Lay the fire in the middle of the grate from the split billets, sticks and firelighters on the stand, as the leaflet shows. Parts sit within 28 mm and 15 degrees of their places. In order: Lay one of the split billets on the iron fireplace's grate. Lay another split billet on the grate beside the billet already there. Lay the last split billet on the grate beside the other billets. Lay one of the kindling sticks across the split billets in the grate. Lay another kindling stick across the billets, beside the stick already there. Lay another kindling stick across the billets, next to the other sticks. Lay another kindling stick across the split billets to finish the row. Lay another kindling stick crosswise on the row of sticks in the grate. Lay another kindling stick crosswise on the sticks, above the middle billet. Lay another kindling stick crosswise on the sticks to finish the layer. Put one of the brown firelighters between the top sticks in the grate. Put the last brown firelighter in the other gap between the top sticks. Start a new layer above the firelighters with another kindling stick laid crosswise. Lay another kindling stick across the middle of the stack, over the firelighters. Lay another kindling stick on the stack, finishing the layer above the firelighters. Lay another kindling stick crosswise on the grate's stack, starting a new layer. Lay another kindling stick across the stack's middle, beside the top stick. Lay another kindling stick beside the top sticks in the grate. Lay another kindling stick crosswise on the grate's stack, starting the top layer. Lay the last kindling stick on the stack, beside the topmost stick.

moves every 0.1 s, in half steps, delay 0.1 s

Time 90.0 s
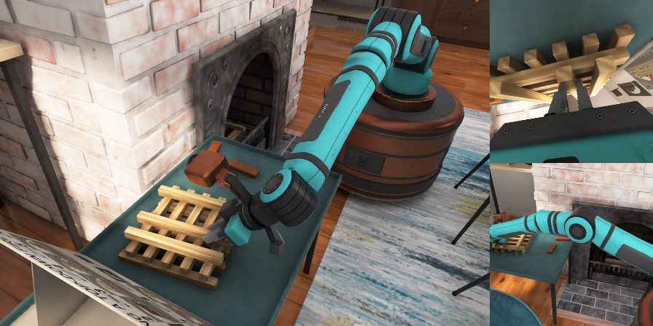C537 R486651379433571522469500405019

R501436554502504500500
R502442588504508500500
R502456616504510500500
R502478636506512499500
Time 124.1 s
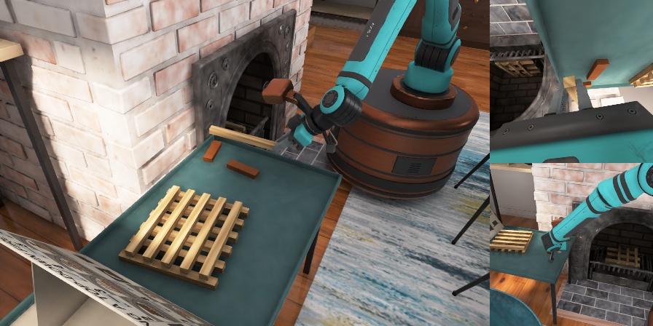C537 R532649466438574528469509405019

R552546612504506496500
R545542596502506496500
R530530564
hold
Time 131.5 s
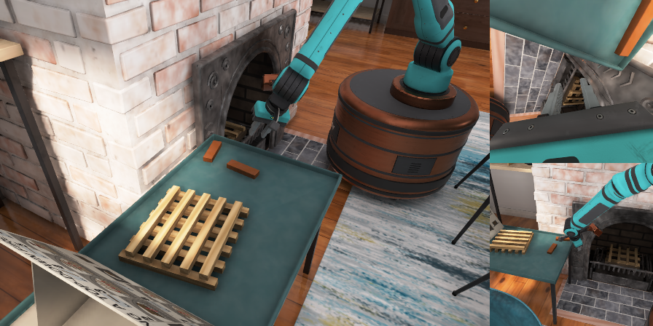C537 R516655488466590526406469485034

R464462363473522492500
R462474359473522490500
R460482359473520490500
R458486359471520488500
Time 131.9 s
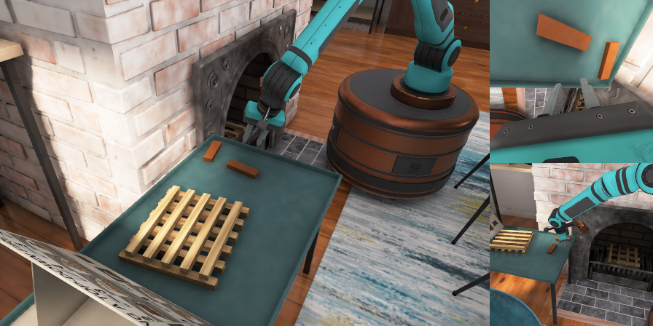C537 R510648465473595517404472502034

R455490357471518488500
R455494357469516487500
R453498356469516487500
R453500358469514487500
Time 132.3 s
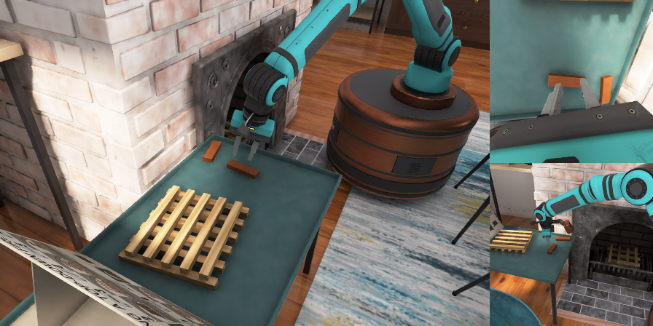C537 R503647441481598504403481516034

R451504358467514487500
R454508360465512487500
R456514367467512489500
R461518381469510491500
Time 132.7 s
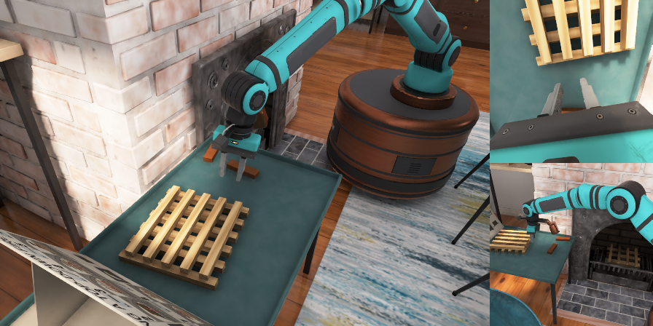C537 R495647417489599487404493527034

R472516414477506494500
R484512449484504497500
R492506479492502499500
hold
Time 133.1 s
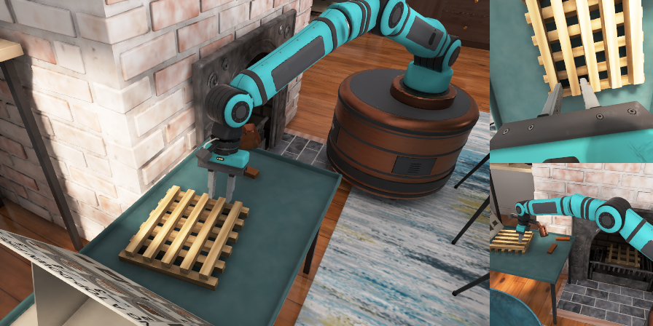C537 R491649403492597476405500531034

hold
hold
hold
hold
hold
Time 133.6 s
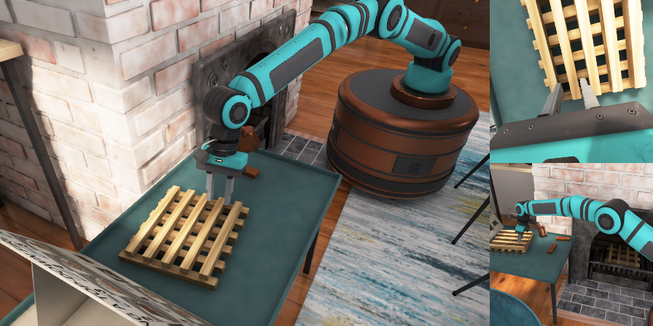C537 R490649403492597475405501531034

hold
R504500502
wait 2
R502500500
hold
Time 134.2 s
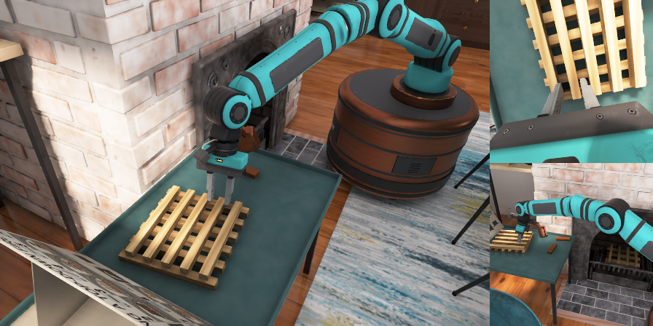C537 R490649403492597475405501531034

R502502500
R498512498
R496522496500498502500
R496536496
R498540498
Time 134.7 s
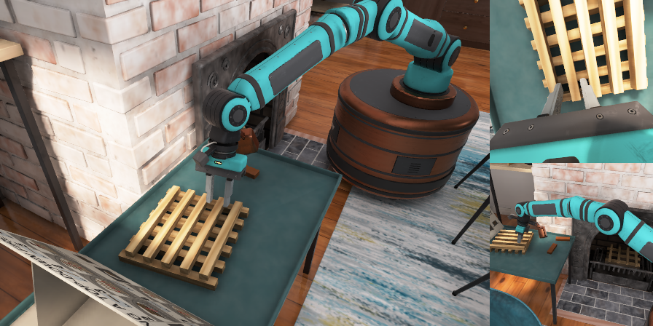C537 R489652402492597475405500531034

R500538500
R502528502
R502518502
hold
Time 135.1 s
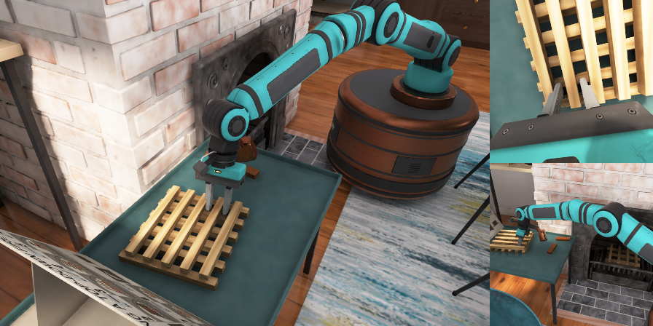C537 R489658403492597475405500530034

hold
R502500500500500500476
hold
hold
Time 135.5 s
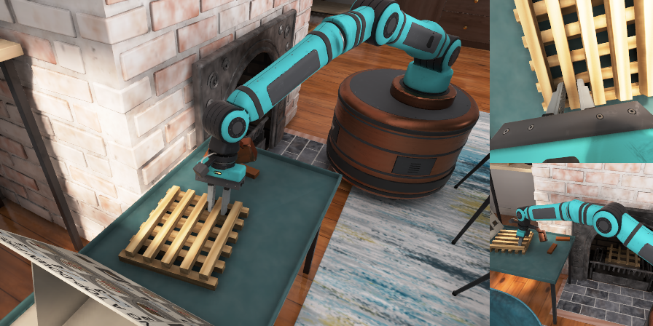C537 R489658402492597475405500530019

hold
R502498502
R502482502
R505462506500498500500
R510442521502492500500
R516432543504484498500
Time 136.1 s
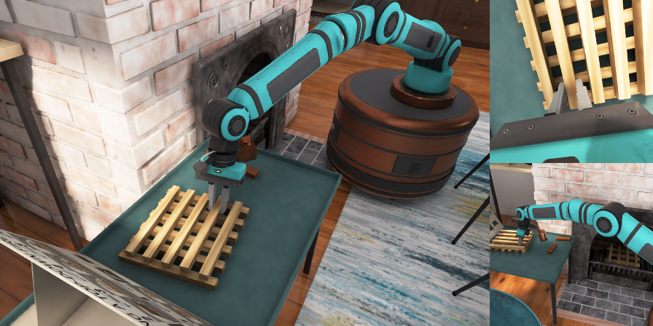C537 R490655403492597475405500530019

R525432574508474495500
R535442599512464495500
R540456617514458495500
R545470623516456495500
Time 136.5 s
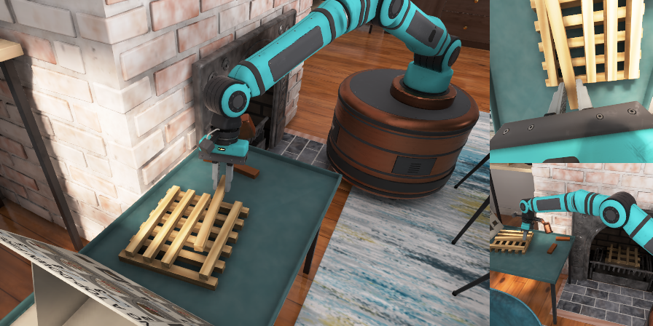C537 R493644415498598479401501514019

R545482627515454493500
R546492631517454492500
R546500633517454492500
R546506631518456494500
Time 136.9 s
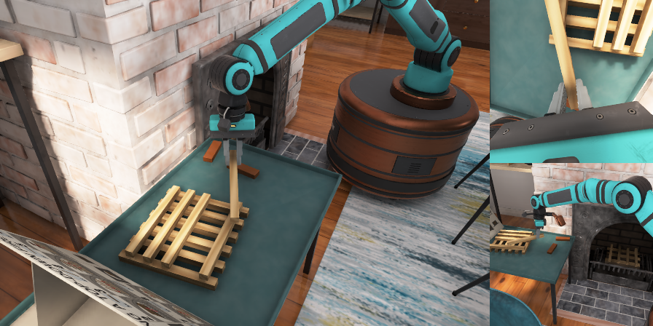C537 R500641436506599487401504488019

R541510623518458494500
R535510607516464497500
R524508572512476497500
R513504539
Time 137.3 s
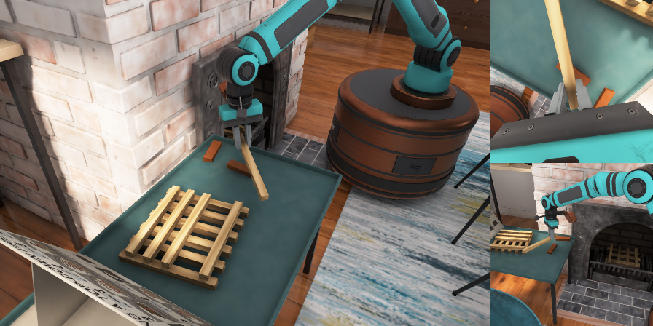C537 R506642456510599498406509466019

hold
hold
hold
hold
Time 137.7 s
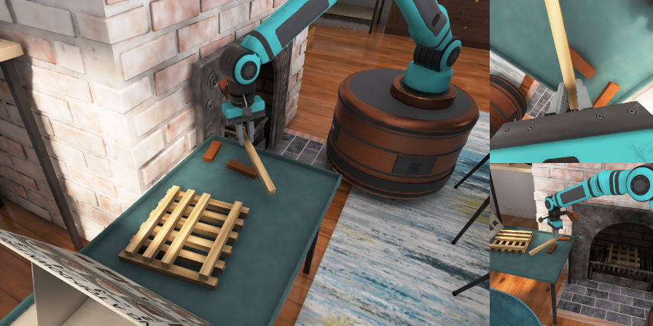C537 R507643459511599501407510464019

B500503500
B499513500
B497528501
B495542501
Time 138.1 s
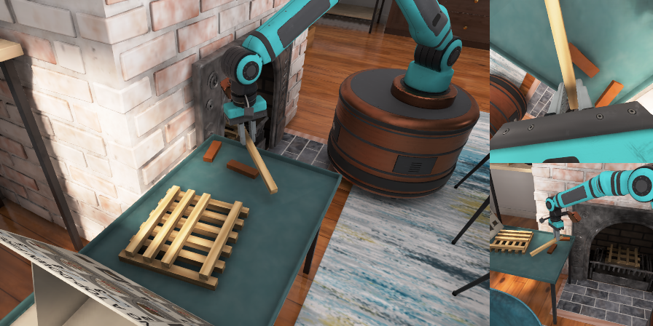C537 R511643463511599501407511464019

B494551501
B494557500
B494560501
B494558501
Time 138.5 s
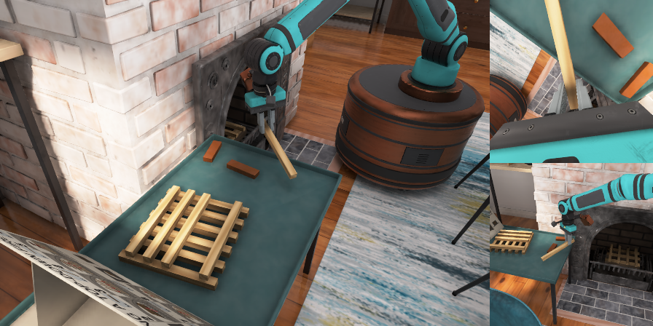C537 R528643480511599500407510463019

B494552500
B495542500
B496530500
B498516500
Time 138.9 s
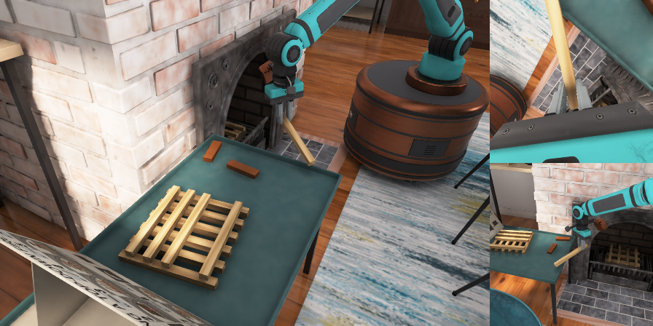C537 R540643494511599500407510463019

hold
hold
hold
hold
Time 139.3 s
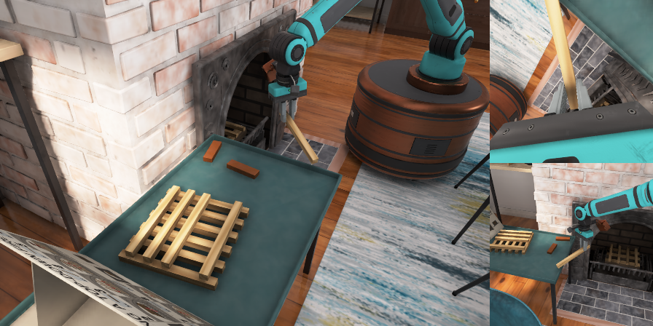C537 R541643495511599501408510463019

hold
hold
R502502504500498500500
R508520525506490497500
R513540553510480495500
